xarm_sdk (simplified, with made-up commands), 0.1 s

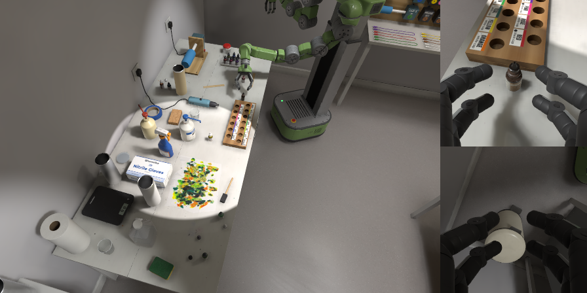R 171 -634 89, 0 0 -100, 0 100 0, 28, tips 18 -22 146, 18 22 147, -18 22 147, -18 -22 147. L 680 197 73, 27 77 -57, 94 -33 0, 44, tips 18 30 146, 18 -30 146, -18 -30 146, -18 30 146. Base. Camera 1212 1461 1328, -16 -55 -82, -96 27 1
right.set_servo_cartesian([170.5, -634.0, 88.6, 179.9, -0.1, -180.0])
right.set_gripper_position(186)
right.move_thumb(18.4, -21.8, 146.4)
right.move_index(18.4, 21.8, 146.7)
right.move_middle(-18.4, 21.8, 146.7)
right.move_ring(-18.4, -21.8, 146.7)
left.set_servo_cartesian([680.2, 197.0, 73.2, -179.8, -54.9, 70.5])
left.set_gripper_position(294)
left.move_thumb(18.4, 29.7, 146.4)
left.move_index(18.4, -29.9, 146.4)
left.move_middle(-18.4, -29.9, 146.4)
left.move_ring(-18.4, 29.9, 146.4)
base.move(0.0, 0.0, 0.0)

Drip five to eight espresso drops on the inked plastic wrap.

right.set_servo_cartesian([170.5, -634.0, 88.5, 180.0, 0.0, -180.0])
right.set_gripper_position(190)
right.move_thumb(18.4, -21.7, 146.5)
right.move_index(18.4, 22.5, 147.0)
right.move_middle(-18.4, 22.5, 147.0)
right.move_ring(-18.4, -22.5, 147.0)
left.set_servo_cartesian([683.9, 205.9, 65.1, -179.7, -55.2, 70.5])
left.set_gripper_position(292)
left.move_thumb(18.4, 28.9, 146.1)
left.move_index(18.4, -29.6, 146.6)
left.move_middle(-18.4, -29.6, 146.6)
left.move_ring(-18.4, 29.5, 146.6)
base.move(0.0, -0.1, 0.0)
